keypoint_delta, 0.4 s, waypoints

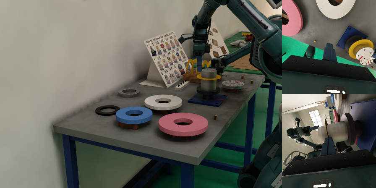R 353 494 1810, -41 1 -91, 0 100 1, 0. L 255 411 1597, -1 100 0, 28 0 96, 0. Base. Camera 620, -1 31 95, 100 3 0

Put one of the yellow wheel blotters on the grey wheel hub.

R500515500500505500500496500 L500500500 B500500500
